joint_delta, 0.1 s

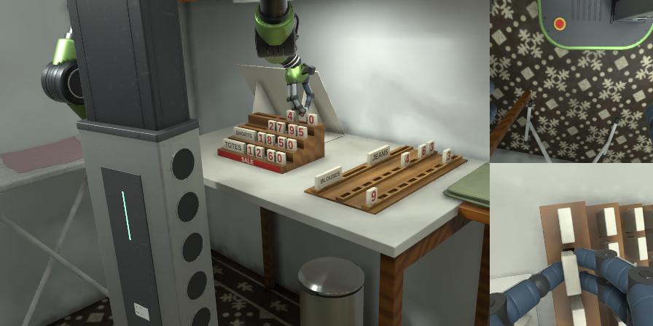R joints -33 38 50 -36 -76 -135, 617 35 1020, -16 -27 -95, -97 23 10, 5, tips 0 -12 143, 12 10 146, -12 10 146. L joints -4 -34 89 -1 -93 -1, 92 222 773, 2 -1 -100, -100 9 -2, 126, tips 0 75 145, 12 -74 147, -12 -74 147. Torso joints 816. Base. Camera -773 -784 1398, 75 58 -33, 59 -80 -7

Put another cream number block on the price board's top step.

R500495501499503503495t500524487i500476487m500477488 B500500500
